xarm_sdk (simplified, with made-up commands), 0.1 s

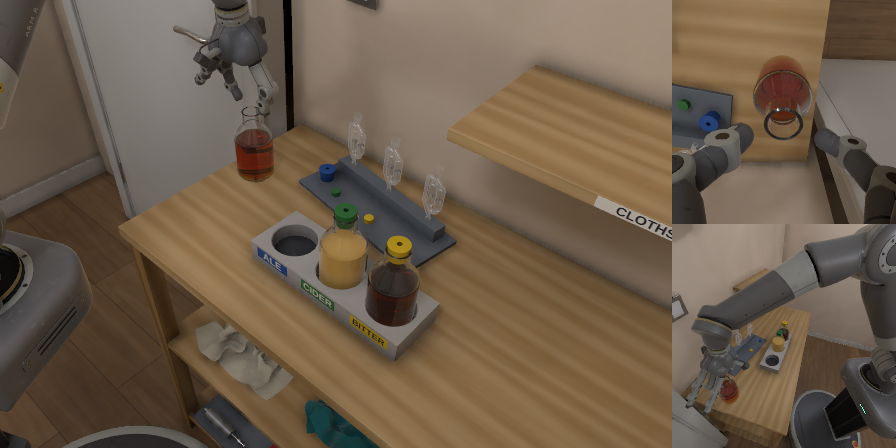R 683 -99 191, 14 -4 -99, 44 90 3, 57, tips 0 -41 176, 30 122 159, 0 40 178, -30 124 157. Base. Camera -238 -528 754, 72 18 -67, 27 -96 3
arm.set_servo_cartesian([682.7, -99.4, 191.4, 178.5, 8.2, 153.9])
arm.set_gripper_position(320)
arm.move_thumb(0.0, -41.0, 175.9)
arm.move_index(30.3, 122.5, 159.0)
arm.move_middle(0.0, 39.7, 177.8)
arm.move_ring(-30.3, 124.4, 157.0)
base.move(0.0, 0.0, 0.0)

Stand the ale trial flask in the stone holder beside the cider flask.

arm.set_servo_cartesian([682.8, -99.4, 171.2, 178.5, 8.3, 153.9])
arm.set_gripper_position(323)
arm.move_thumb(0.0, -41.5, 175.9)
arm.move_index(30.3, 125.2, 156.4)
arm.move_middle(0.0, 40.0, 178.6)
arm.move_ring(-30.3, 124.5, 156.9)
base.move(-0.1, 0.0, 0.0)
